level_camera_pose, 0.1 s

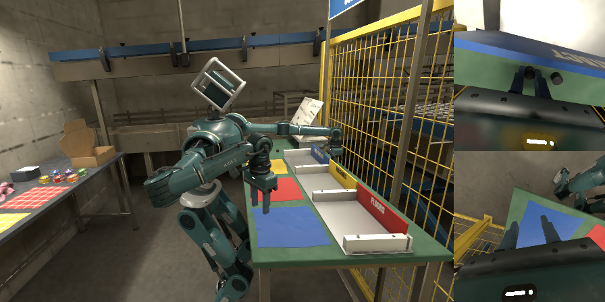R 80 404 660, -1 100 0, -52 -1 86, 46. L 603 551 1300, 1 100 1, 2 -1 100, 20. Base. Camera 559, -2 30 95, 100 7 0
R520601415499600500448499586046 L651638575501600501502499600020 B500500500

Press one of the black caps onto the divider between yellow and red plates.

L651638575501600501502499600001
